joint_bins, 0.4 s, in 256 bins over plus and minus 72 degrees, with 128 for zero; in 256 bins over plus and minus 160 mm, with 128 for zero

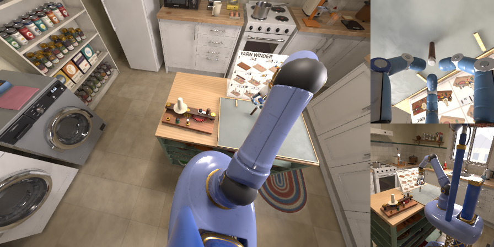R joints 13 39 -13 84 10 58 -48, 552 -198 111, 0 0 -100, 94 34 0, 22, tips 0 -19 133, 17 10 132, -16 9 132. Torso joints 586. Base. Camera 5 163 713, 49 9 -87, 18 -98 0

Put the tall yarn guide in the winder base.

128 130 129 129 128 125 128 39 128 128 128 128 128 128 128 128 128 128 128 128 128
